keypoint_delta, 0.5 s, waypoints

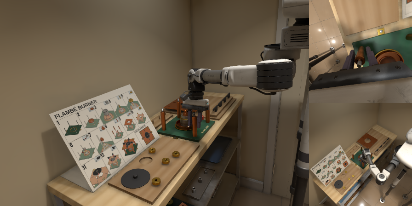R 145 408 874, -12 98 -17, -81 0 58, 34. Base. Camera 482, -3 31 95, 100 10 0

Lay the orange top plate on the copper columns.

R500415516526500475470500533 B500500500
